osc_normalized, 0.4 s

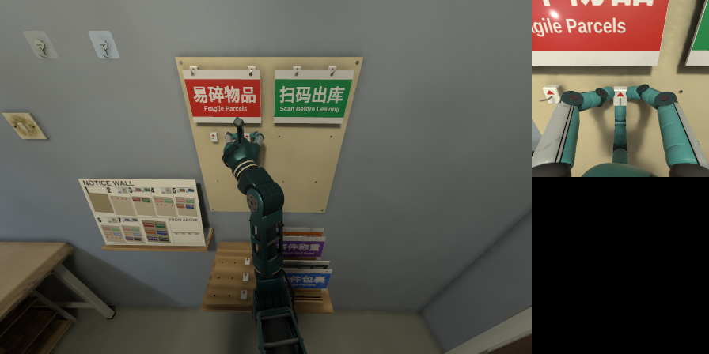R 14 617 532, 9 100 4, 86 -5 -50, 20, tips 0 -18 151, 16 9 151, -16 9 151. Base. Head 86 33. Camera 36 89 734, 6 84 -54, 100 -7 0

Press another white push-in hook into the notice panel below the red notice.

[0.005, 0.082, 0.008, 0.000, 0.000, 0.000, 0.76, 0.000, 0.000, 0.000, 0.000, 0.000, 0.000, 0.000, 0.000, 0.000, 0.000, 0.000, 0.000, 0.000, 0.000]
